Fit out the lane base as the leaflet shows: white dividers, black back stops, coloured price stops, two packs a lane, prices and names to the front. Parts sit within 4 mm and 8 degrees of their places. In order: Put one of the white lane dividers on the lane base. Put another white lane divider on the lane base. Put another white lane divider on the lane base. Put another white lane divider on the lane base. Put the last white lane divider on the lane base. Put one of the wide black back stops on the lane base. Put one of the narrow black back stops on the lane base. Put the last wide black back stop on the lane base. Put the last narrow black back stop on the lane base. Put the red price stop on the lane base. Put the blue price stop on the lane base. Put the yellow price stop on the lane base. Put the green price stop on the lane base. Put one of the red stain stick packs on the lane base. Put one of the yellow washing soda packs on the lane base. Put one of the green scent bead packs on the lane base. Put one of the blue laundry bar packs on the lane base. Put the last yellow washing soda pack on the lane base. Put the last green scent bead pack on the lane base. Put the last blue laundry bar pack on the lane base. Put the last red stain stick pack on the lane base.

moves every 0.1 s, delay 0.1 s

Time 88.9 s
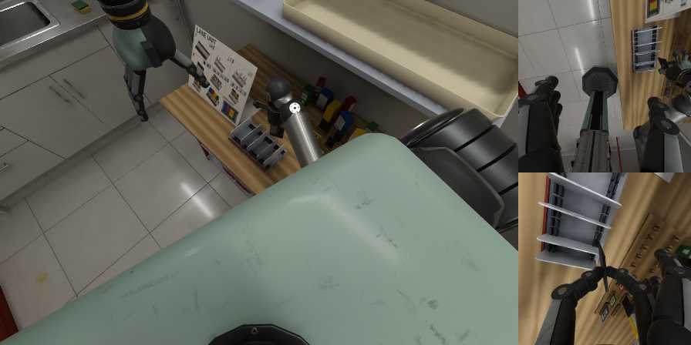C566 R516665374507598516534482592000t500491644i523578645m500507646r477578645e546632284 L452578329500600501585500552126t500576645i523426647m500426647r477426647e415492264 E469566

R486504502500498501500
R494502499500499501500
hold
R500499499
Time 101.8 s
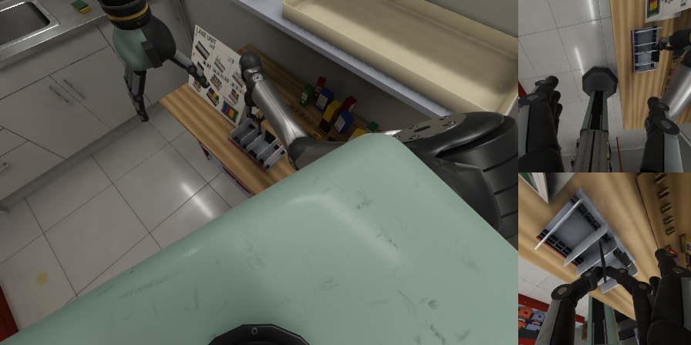C566 R502667385513598485598490518000t500491644i523579645m500507646r477577645e533619312 L452578329500600501585500552126t500576645i523426647m500426647r477426647e414492264 E469566

R499507498501497499500
R501508500500494500500
R502508501500489500500
R503507501500485500500
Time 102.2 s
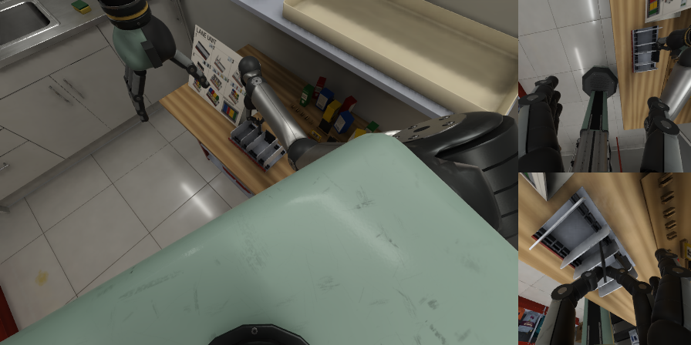C566 R502671385515598487595489528000t500491644i523579645m500507646r477577645e533619311 L452578329500600501585500552126t500576645i523426647m500426647r477426647e414492264 E469566

R503505502501483500500
R503505501501483500500
R503505501500482500500
R503505501500482500500
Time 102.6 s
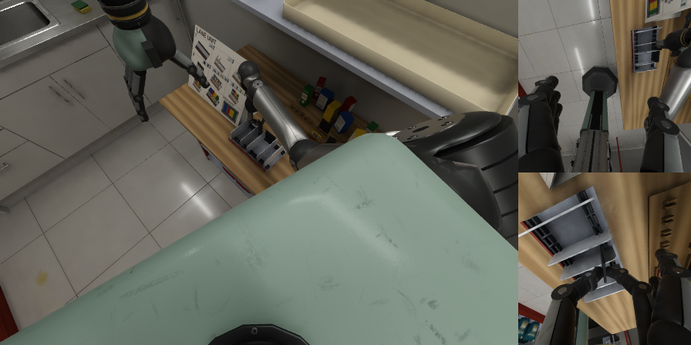C566 R503674386518598491585489551000t500491644i523579645m500507646r477577645e534620310 L452578329500600501585500552126t500576645i523426647m500426647r477426647e414492264 E469566

R503505501500483501500
R502506501500485501500
R501505500501489500500
R501505499501493500500
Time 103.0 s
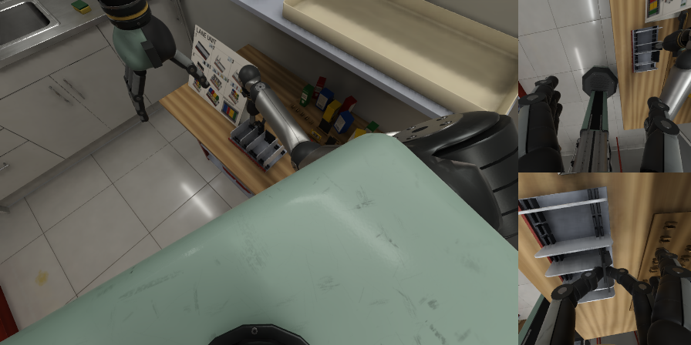C566 R504677387519598496572489569000t500491644i523579645m500507646r477577645e536621309 L452578329500600501585500552126t500576645i523426647m500426647r477426647e414492264 E469566

hold
R500500499500499500500
R500499499
hold
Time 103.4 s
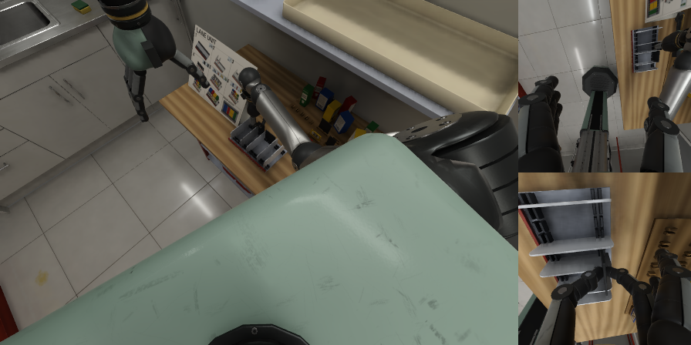C566 R504678387520598496569489571000t500491644i523579645m500507646r477577645e536621309 L452578329500600501585500552126t500576645i523426647m500426647r477426647e414492264 E469566

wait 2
R500499498
R500500498
R501501498
R501503498
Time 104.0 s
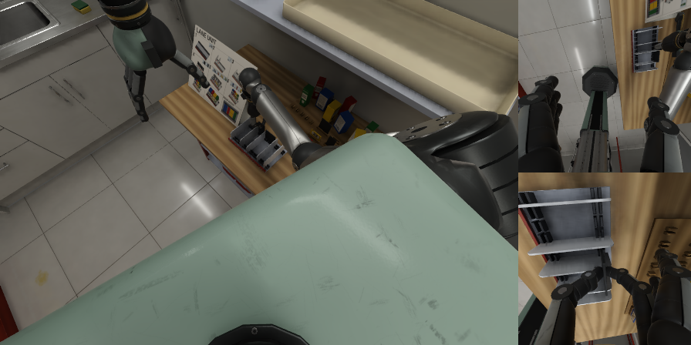C566 R505678387520598496569489571000t500491644i523579645m500507646r477577645e536621309 L452578329500600501585500552126t500576645i523426647m500426647r477426647e414492264 E469566

R500503499
R500503499
R500503499
R500504498
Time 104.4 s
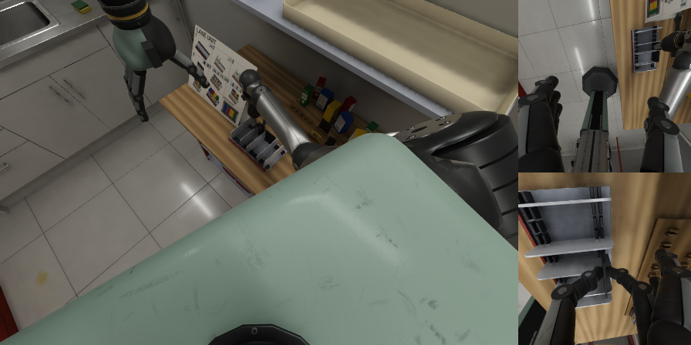C566 R505680387520598496569489571000t500491644i523579645m500507646r477577645e536621309 L452578329500600501585500552126t500576645i523426647m500426647r477426647e414492264 E469566

R500503498
R499503498
R499503499
R500503499
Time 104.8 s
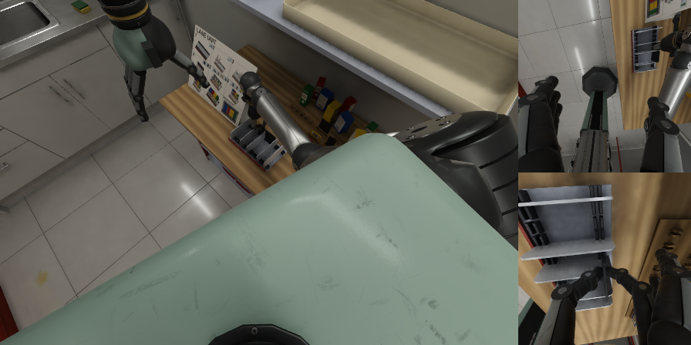C566 R505682387520598496569489571000t500491644i523579645m500507646r477577645e536621309 L452578329500600501585500552126t500576645i523426647m500426647r477426647e414492264 E469566

R500502499
hold
hold
R500500498
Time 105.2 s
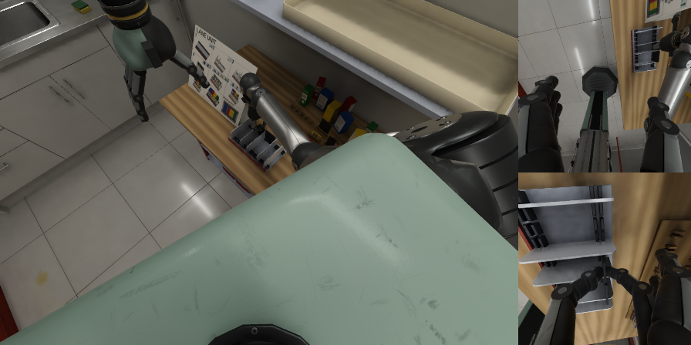C566 R505683388520598496569489571000t500491644i523579645m500507646r477577645e536621309 L452578329500600501585500552126t500576645i523426647m500426647r477426647e414492264 E469566

hold
Rt500508496i500499500m500486493
R500499498t500504498m500493497
Rt500499500i500501500m500500501
R500498499i500501500m500501500
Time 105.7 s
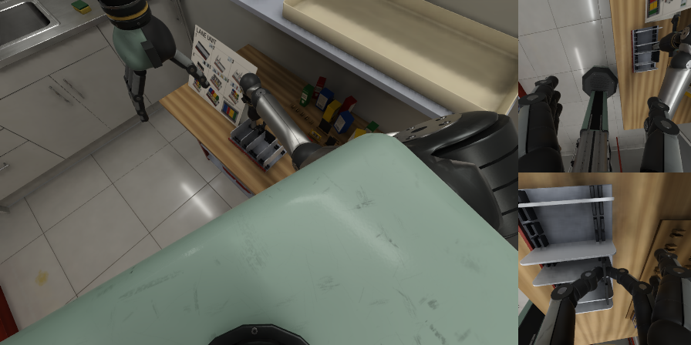C566 R505683387520598496569489571000t500490644i523578645m500508647r477577645e536621309 L452578329500600501585500552126t500576645i523426647m500426647r477426647e414492264 E469566

Rt500499500
Rt500499500m500500499
Rt500498500i500501499m500502499r500502499
Rt500495500i500505497m500506500r500506497
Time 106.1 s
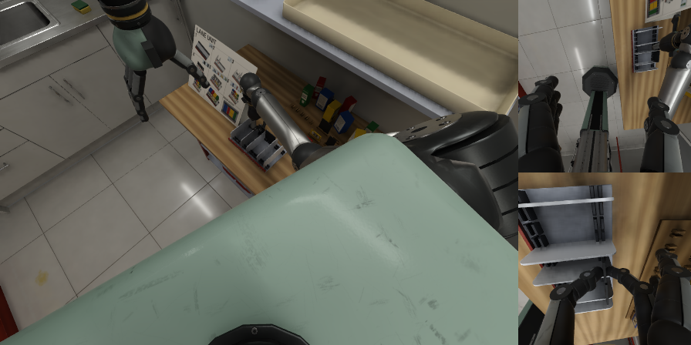C566 R505683387520598496569489571003t500488645i523579645m500509646r477578645e536621309 L452578329500600501585500552126t500576645i523426647m500426647r477426647e414492264 E469566

R500498498t500495500i500514492r500515492
R500493498i500514492m500504500r500515492
R500486499t500498500i500513491m500501500r500516489
R502483499500503500500i500511492r500512492
